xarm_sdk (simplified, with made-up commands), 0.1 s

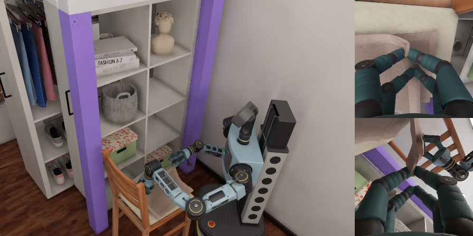R 424 -77 578, 73 68 -4, -52 60 61, 0, tips 19 -6 131, 19 5 132, -19 5 132, -19 -5 132. L 572 133 562, 20 -14 -97, 70 -67 24, 0, tips 19 -3 128, 19 -19 129, -19 -4 132, -19 6 132. Camera 480 1270 1955, -3 -79 -61, -100 -2 9
right.set_servo_cartesian([423.7, -77.2, 578.0, 93.9, 52.3, 135.8])
right.set_gripper_position(0)
right.move_thumb(19.4, -5.6, 130.7)
right.move_index(18.6, 5.4, 131.6)
right.move_middle(-18.6, 4.8, 131.6)
right.move_ring(-18.6, -4.7, 131.6)
left.set_servo_cartesian([571.7, 132.7, 561.7, 165.8, -1.8, 46.8])
left.set_gripper_position(1)
left.move_thumb(19.0, -2.7, 127.9)
left.move_index(18.6, -19.0, 128.5)
left.move_middle(-18.6, -3.5, 131.5)
left.move_ring(-18.6, 5.9, 131.8)

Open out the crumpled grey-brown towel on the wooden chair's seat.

right.set_servo_cartesian([437.9, -94.4, 547.8, 94.8, 45.4, 127.2])
right.move_thumb(18.4, 18.0, 116.3)
right.move_index(18.6, -30.0, 105.6)
right.move_middle(-18.6, -30.0, 105.2)
right.move_ring(-18.6, 30.0, 105.2)
left.set_servo_cartesian([588.3, 118.8, 535.5, 165.5, -2.1, 46.9])
left.set_gripper_position(0)
left.move_thumb(18.3, -19.6, 117.2)
left.move_index(18.6, 8.8, 115.0)
left.move_middle(-18.6, 31.6, 103.8)
left.move_ring(-18.6, -29.1, 105.8)
